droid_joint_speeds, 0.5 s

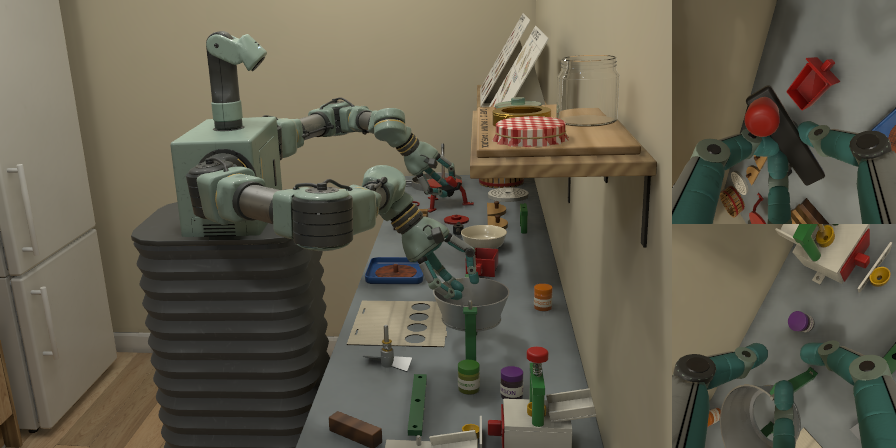R joints 96 52 -99 132 -162 104 55, 515 -247 230, 61 -12 -78, -79 3 -62, 34, tips 0 -25 147, 22 12 147, -22 12 146. L joints 88 71 -84 131 -160 105 -100, 497 380 256, 59 23 -77, -42 -73 -54, 13, tips 0 22 146, 6 -9 141, -6 -9 141. Torso joints 450. Base. Camera 474 -1636 800, -13 94 -30, 99 12 -6

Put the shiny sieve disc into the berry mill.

[-0.10, 0.70, 0.11, -0.08, 0.36, -0.54, -0.46, 0.76, 0.000, 0.000, 0.000, 0.000, 0.000, 0.000, 0.000, 0.000, 0.000, 0.00, 0.00, 0.00, 0.00, 0.00, 0.00, 0.00, 0.86, 0.000, 0.000, 0.000, 0.000, 0.000, 0.000, 0.000, 0.000, 0.000, 0.000, 0.000, 0.000, 0.000]
